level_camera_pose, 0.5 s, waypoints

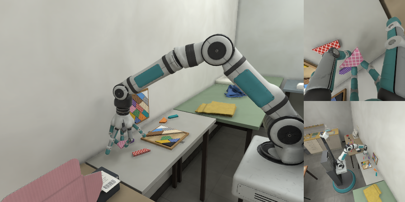R -155 481 838, -10 99 3, -71 -10 69, 37, tips 0 -27 147, 106 -34 135, 15 21 147, -15 21 147, -107 -35 134. Base. Camera 542, -1 32 95, 100 4 0
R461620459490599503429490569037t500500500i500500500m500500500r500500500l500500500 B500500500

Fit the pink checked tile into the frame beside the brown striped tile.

R474612468458589518410457503022t500503499i499501501m499498499r501498499l503501502
